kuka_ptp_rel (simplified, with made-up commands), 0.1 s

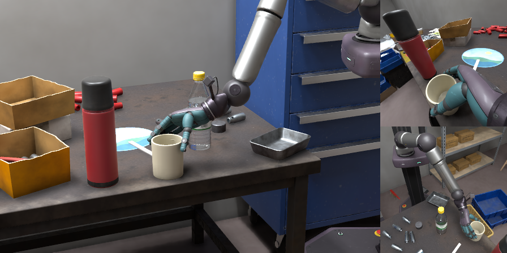R joints -25 74 13 73 41 -35 27, 697 360 93, 45 62 -64, 81 -59 0, 96, tips 15 -9 124, 21 104 125, 4 105 125, -12 105 122, -28 103 103. Torso joints 750. Camera 593 1969 737, 2 -94 -35, -100 -2 -1

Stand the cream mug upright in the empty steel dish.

SET_middle({middle_x 0.0, middle_y -1.1, middle_z 0.0})
